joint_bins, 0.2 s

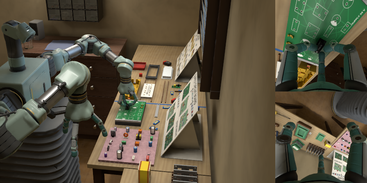R joints 118 60 -85 112 -123 146 89, 386 -319 318, 0 0 -100, 0 100 0, 142, tips 0 -82 147, 71 41 147, -71 41 147. L joints 98 73 -113 110 -119 89 -110, 410 423 34, 0 0 -100, -51 -86 0, 15, tips 0 15 132, 17 -9 133, -11 -4 132. Torso joints 296. Base. Camera 708 -1236 984, -12 88 -46, 99 14 0

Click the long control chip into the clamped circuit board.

128 128 128 128 128 128 128 255 128 128 128 128 128 128 128 128 128 128 128 128 128 128 128 129 0 128 128 128 128 128 128 128 128 128 128 128 128 128
